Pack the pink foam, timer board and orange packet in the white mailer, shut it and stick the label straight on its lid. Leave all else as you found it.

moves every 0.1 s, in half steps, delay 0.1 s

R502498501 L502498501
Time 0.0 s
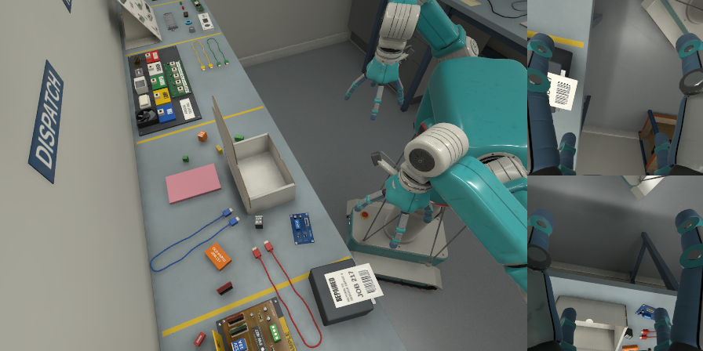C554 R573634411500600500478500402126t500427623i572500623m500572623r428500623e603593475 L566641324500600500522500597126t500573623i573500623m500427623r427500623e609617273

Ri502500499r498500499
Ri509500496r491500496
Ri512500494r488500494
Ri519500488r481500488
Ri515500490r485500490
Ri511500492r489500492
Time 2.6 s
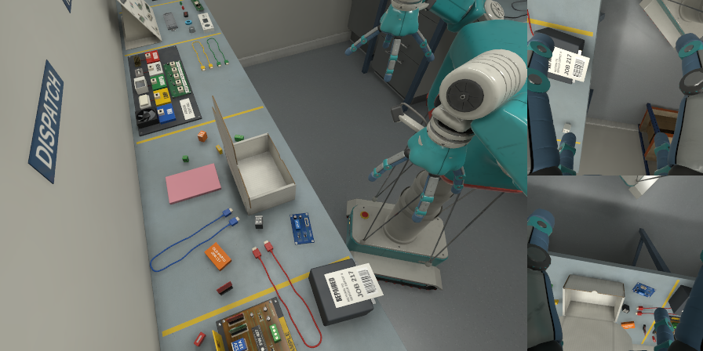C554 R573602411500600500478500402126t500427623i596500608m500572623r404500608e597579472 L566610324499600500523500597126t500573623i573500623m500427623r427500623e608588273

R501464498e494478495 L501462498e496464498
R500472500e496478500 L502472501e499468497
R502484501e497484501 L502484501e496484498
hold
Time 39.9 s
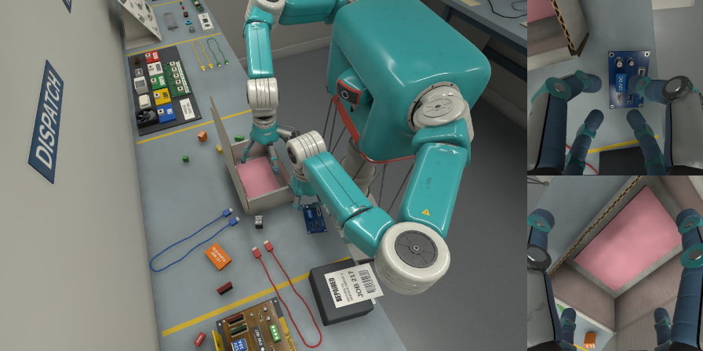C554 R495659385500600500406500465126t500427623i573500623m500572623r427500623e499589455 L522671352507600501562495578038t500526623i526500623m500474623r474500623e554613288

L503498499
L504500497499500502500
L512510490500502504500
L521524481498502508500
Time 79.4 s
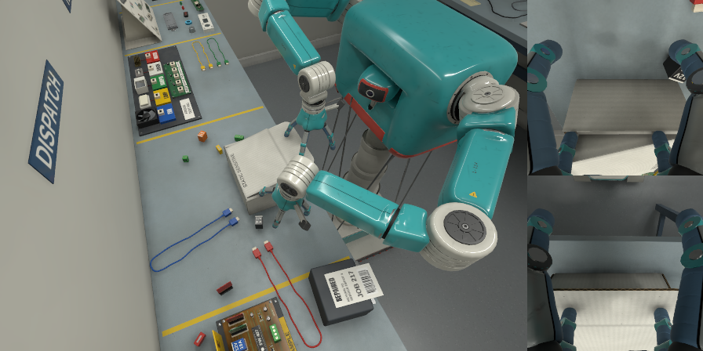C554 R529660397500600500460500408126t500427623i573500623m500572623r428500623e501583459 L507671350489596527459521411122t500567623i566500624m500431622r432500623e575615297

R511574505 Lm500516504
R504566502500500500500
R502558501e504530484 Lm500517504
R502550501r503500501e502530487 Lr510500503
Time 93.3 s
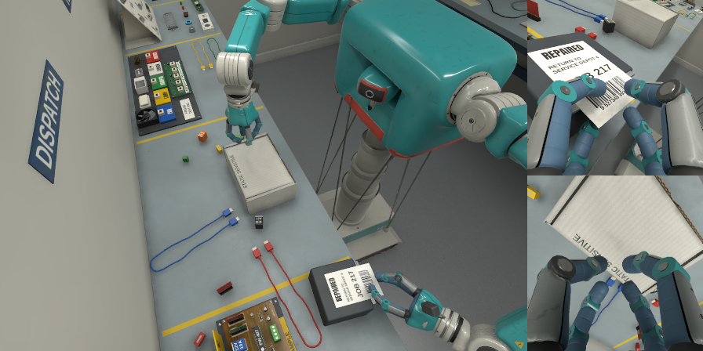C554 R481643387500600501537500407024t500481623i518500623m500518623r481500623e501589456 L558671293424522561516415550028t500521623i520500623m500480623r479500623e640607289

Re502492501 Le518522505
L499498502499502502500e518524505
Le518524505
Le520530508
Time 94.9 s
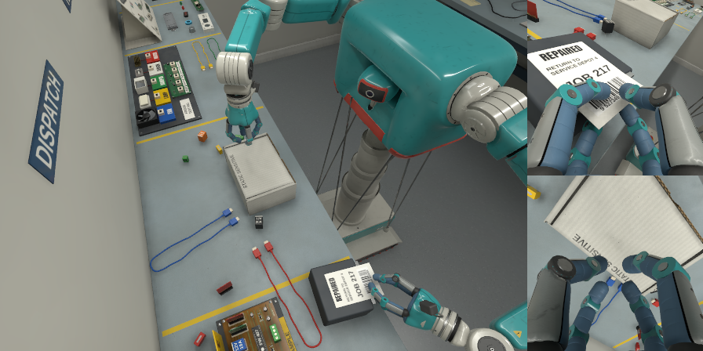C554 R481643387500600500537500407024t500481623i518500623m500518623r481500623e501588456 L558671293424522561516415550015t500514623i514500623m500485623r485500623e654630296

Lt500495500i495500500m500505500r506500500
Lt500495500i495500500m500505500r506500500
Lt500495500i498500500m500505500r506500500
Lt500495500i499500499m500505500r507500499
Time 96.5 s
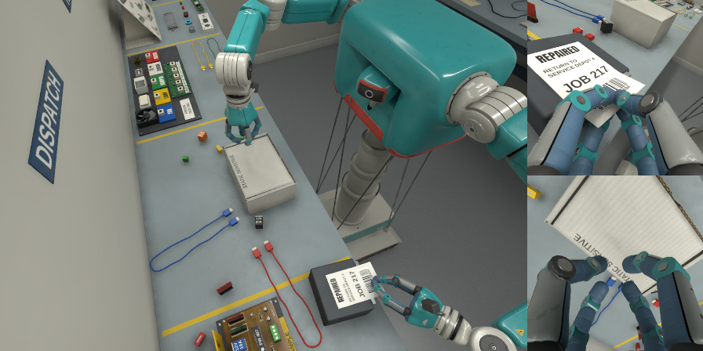C554 R481643387500600500537500407024t500481623i518500623m500518623r481500623e501588456 L560670293424522561516415550000t500505623i507500623m500494622r493500624e655629297

L526448520t500489494i484500490m500514491r517500490
L500438540t500491495i486500492m500512493r515500492
L479438559
L462452575500498500500t500490494r515500491
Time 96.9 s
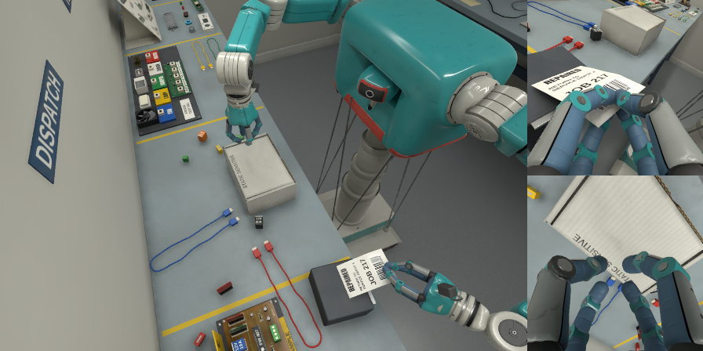C554 R481643387500600501537500407024t500481623i518500623m500518623r481500623e501588456 L563660299424522561516415551000t500506623i507500623m500494623r493500624e662621298

L451470583500496500500m500513492
L444482586502494501500e485494490
L443488585502494501500
L441490584499496502500t500488493i484500490m500515490r517500489
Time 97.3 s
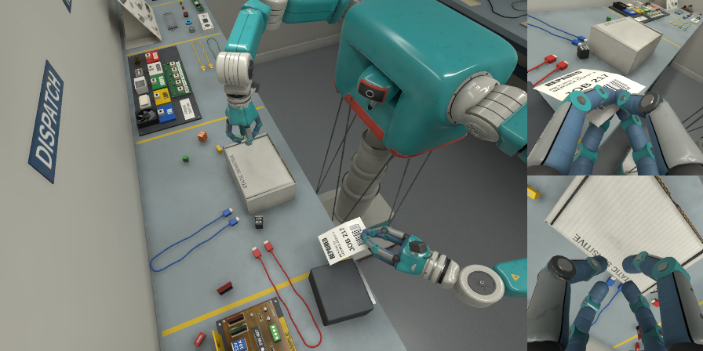C554 R481643387500600500537500407024t500481623i518500623m500518623r481500623e501588456 L552654317422522559514415550000t500506623i507500623m500494623r493500624e661617297

L442490583497496501500t500487492i482500488m501517489r519500487
L443492581500494500500t500486491i481500487m501518487r520500486
L441492580500494500500m501518488
L442494578500494500500m501517488
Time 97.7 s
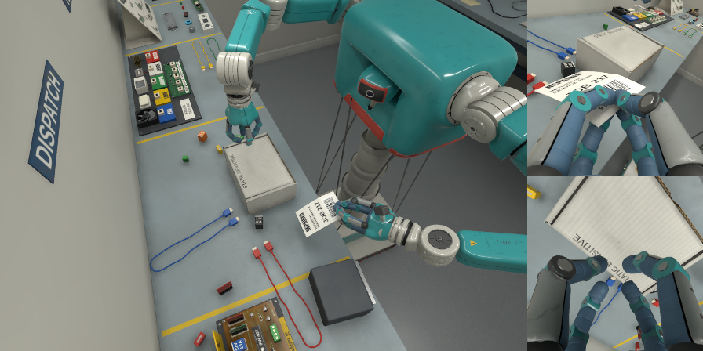C554 R481643387500600500537500407024t500481623i518500623m500518623r481500623e501588456 L538653335420522556513415551000t500505623i507500623m500494622r493500624e651619293

L444494575m501517488
L447496572499496502500
L447496572499494502500e400510485
L445496573500494500500e394518493
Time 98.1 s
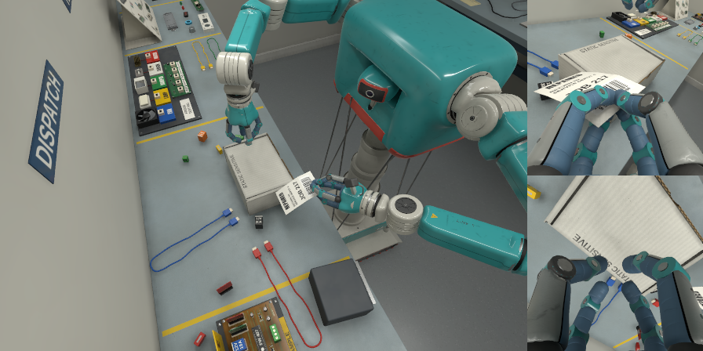C554 R481643387500600500537500407024t500481623i518500623m500518623r481500623e501588456 L526652352418521554512415551000t500505623i507500623m500494622r493500623e632622288

L440496577t500487492i482500489m501516490r519499488e386528502
L438496581498496499500t500490494i486500492m501512493r515499491
L439498583498494499500m501512493r515499491
L444498579t500488493i484500490m501514491r517499490
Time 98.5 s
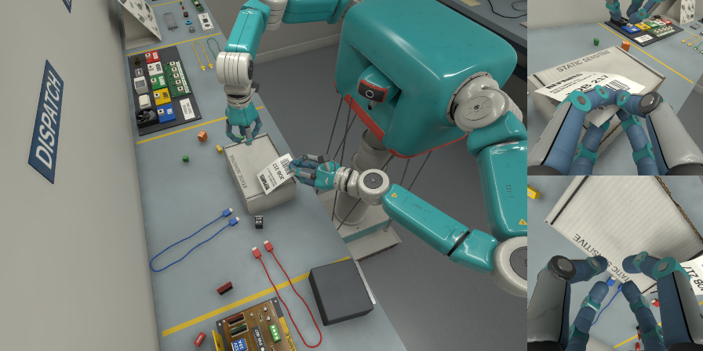C554 R481643387500600500537500407024t500481623i518500623m500518623r481500623e501588456 L512652369417522551509415552000t500505623i507500623m500494622r493500624e608627288

L447498572500496500500t500490494i486500491m501513492r515499491
L456500559i486500492m501513492r515499491
L465502547m501513492r515499491
L480502530500498500500m502513492r515499491
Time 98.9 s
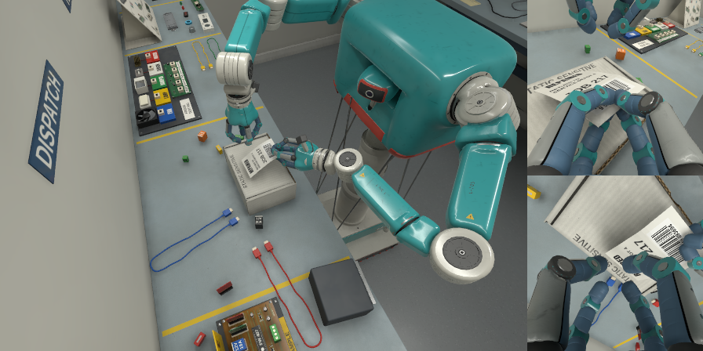C554 R481643387500600500537500407024t500481623i518500623m500518623r481500623e501588456 L501653384416522549508415552000t500506623i507500623m500494622r493500624e587634296

L494500512m502513493r515499492
Lm502513493r515499492
Lt501490494m502513492r515499491
Lt501490494m502513492r515499491
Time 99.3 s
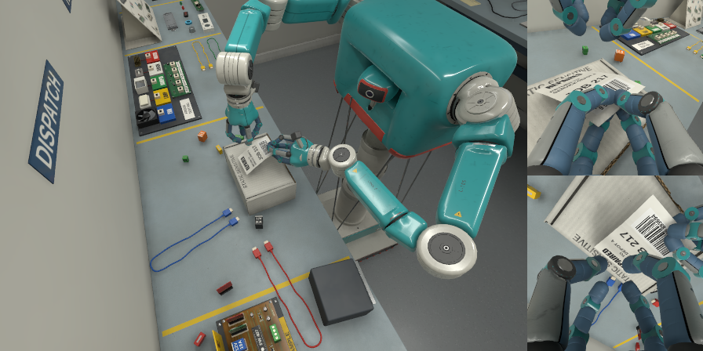C554 R481643387500600500537500407024t500481623i518500623m500518623r481500623e501588456 L499653387415522548507415552000t500506623i507500623m500494623r493500624e582636299

R504508497 L501506498502500496500t501490494m502513492r515499491
R505524491 L501518498505502489500t501490494m502513492r515499491
R506540488 L503528499508502484500t501490494m502513492r515499491
R506550488 L503532499507502481500t501490494m502513492r515499491
R505554489 L503530499507502481500t501490494m502513492r515498491
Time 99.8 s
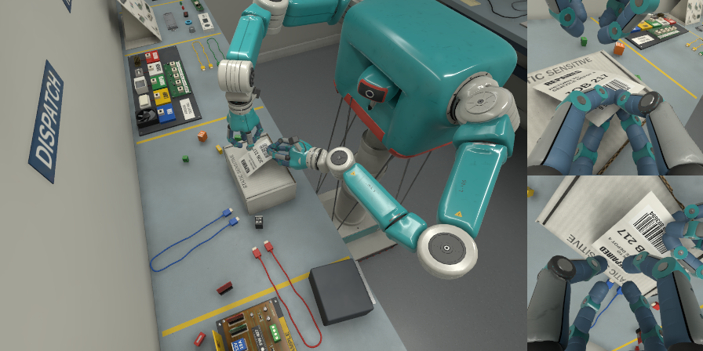C554 R482648385500600501537500407024t500481623i518500623m500518623r481500623e501591455 L499657386417526550502413549000t500506623i507500623m500494623r493500624e582636299

R505558489 L504526500506502483500t501490494m502513492r515498491
R504556493 L504516500504500488500t501490494m502513492r515498491
R505552496 Lt501490494m502513492r515498491
R503540499 Lt501490494m502513492r514498491
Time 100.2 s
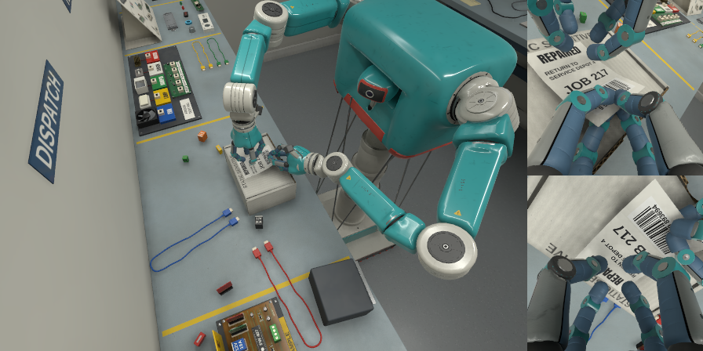C554 R483661383500600501537501407024t500481623i518500623m500518623r481500623e501599452 L500664386422534552492411545000t500506623i507500623m500494623r493500624e582635298

R503532499e502514496 L504498502t501490494m502513492r514498491
R502520501 Lt501490494m502513492r514498492
R502510501500498500500 Lt501489493i485500490m502514491r516498490
Ri503500502 L502496501t501487492i483500489m503516490r518498489
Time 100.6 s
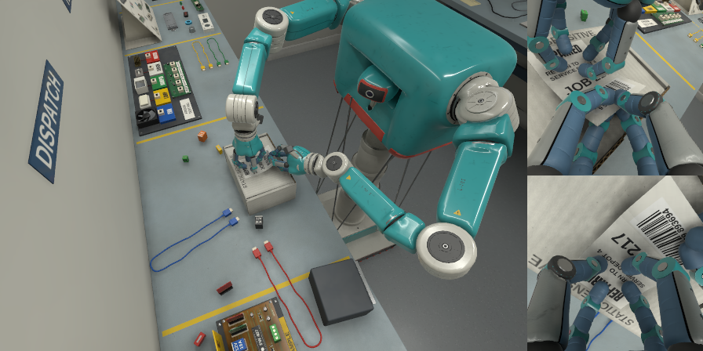C554 R483667383500600500537500407024t500481623i517500622m500518623r482500623e502602451 L500664386422534552491411545000t500506623i507500623m500494623r493500624e582635298

Lt501486491i481500487m503518488r520498487
R502510501500500500500 Lt501487492i483500489m502516489r518498488
Ri504500503 Lt500494497i492500496m501508496r508499496
Lt500501500i501500500m500499500r499500500
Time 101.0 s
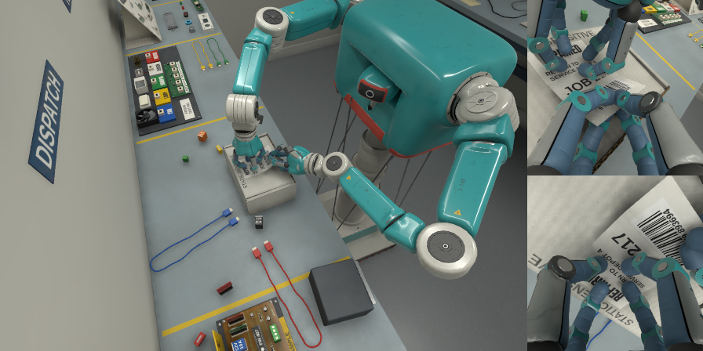C554 R483667383500600500538500407024t500481623i517500622m500518623r482500622e502602451 L500664386422534552491411545000t500505623i507500623m500494623r493500624e582635298

Ri505500503m500501500 Lt500502500i502500500m500498500r498500500
Ri505500503r498500501 Lt500503500i503500500m500497500r497500500
Ri506500503 Lt500504499i503500499m500497499r497500499
Lt500508500i506500500m500493499r492500499
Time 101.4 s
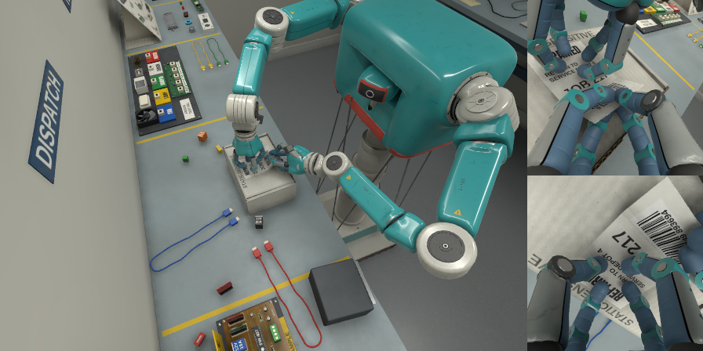C554 R483667383500600500538500408024t500481623i517500622m500518623r482500623e502602451 L500663387422534552492411545004t500508623i510500623m500491624r491500624e581635298

Ri507500503 Lt500507500m500492499r494500499
Rr498500502 Lm500492499
Rr497500502 Lt500501500m500493499
Ri508500504 Lm500493499
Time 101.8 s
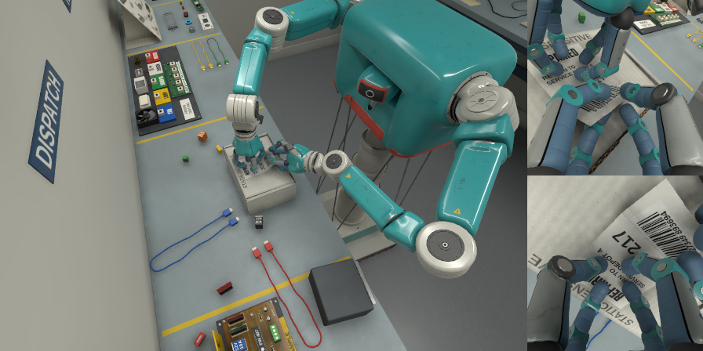C554 R483667383499600500538500408024t500481623i517500622m500519623r482500623e502602451 L500663387422534552492411546016t500516623i515500623m500486623r485500623e581634298

L505502496m500493500
Rt500500501i509500504 L507494495
Rr496500502 L518490491
L531488484m500497500
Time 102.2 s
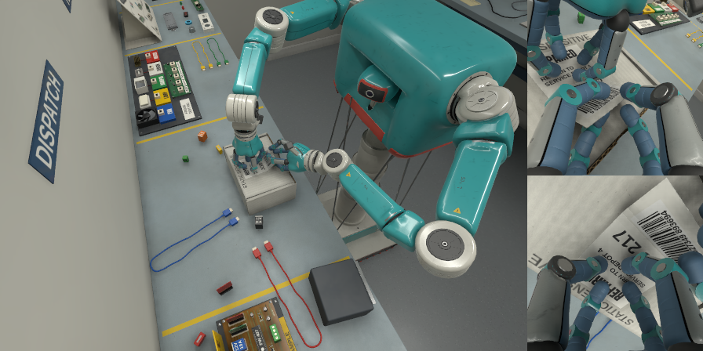C554 R483667383500600500538500408024t500481623i517500623m500519623r483500623e502602451 L500662388422534552492411546020t500516623i515500623m500482623r484500623e581633298

Ri509500503 L540486471m500501499
R497510505t500498500 L541484456m500505498
R497500505 L536480440m500506499
R497486505r495500501 L529478425m500505500
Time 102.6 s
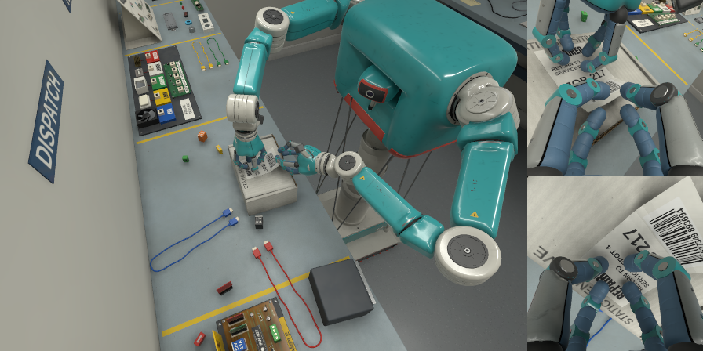C554 R483667382500600500538500408023t500482623i520500624m500519623r482500623e502602451 L508659382422534552492411545023t500516623i515500623m500479623r484500623e589630293

R508472506i505500502r496500501 L524476418
R526464511t500501500i498500499r500500499 L522472413
R541472517i494500498r502500499 L516472412
R548488520r503500499 L510472415m500501500
